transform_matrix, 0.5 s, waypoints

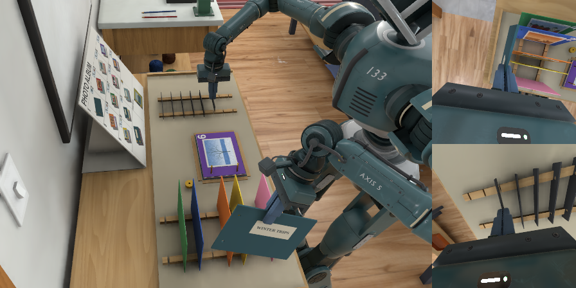R 397 -371 56, -1 1 -100, 100 -10 -1, 1. L 447 283 235, 39 9 -92, -9 -99 -14, 3. Base. Camera 698 691 884, -21 -69 -70, -97 25 5
right matrix: 0.097 0.995 -0.009 0.397 0.995 -0.097 0.006 -0.371 0.005 -0.009 -1.000 0.056; gripper: 0.001
left matrix: 0.918 -0.089 0.385 0.447 -0.134 -0.987 0.092 0.283 0.372 -0.136 -0.918 0.235; gripper: 0.003
base: 0.000 0.000 0.000

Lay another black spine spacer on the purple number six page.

right matrix: 0.464 0.872 -0.156 0.409 0.868 -0.413 0.275 -0.298 0.175 -0.263 -0.949 0.084; gripper: 0.000
left matrix: 0.918 -0.089 0.386 0.447 -0.134 -0.987 0.092 0.283 0.372 -0.136 -0.918 0.235; gripper: 0.000
